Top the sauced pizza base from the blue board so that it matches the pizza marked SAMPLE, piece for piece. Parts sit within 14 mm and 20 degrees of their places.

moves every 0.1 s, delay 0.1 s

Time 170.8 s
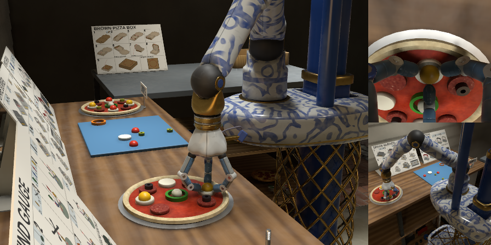C515 R512600497500600500490500401034t500475633i522512632m478512633e550482542

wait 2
R500489500
R498479502t500498500i502502500m498501500
R492475514t500492501i507504501m493504501
R484475527t500493501
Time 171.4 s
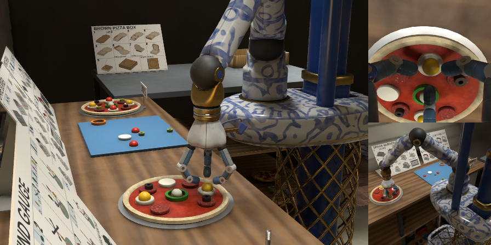C515 R511594499500600500490500401036t500474633i523513632m477513633e551479544

R476479541500499500500i505503501e491478522
R471485550500498500500e487479523
R469490554501498500500e483483524
R468493555501498500500e481486523
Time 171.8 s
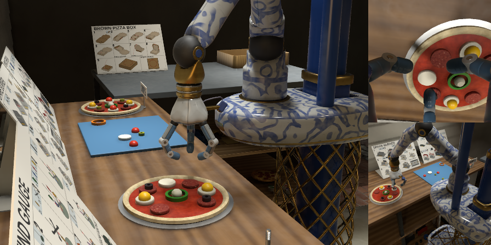C515 R498586521500600499492499400050t500467634i528517633m471516634e545467557

R468495554501498500500e480489522
R468497555501497500500e479491521
R468499556501497500500e478494521
R468499555501497500500e478496520
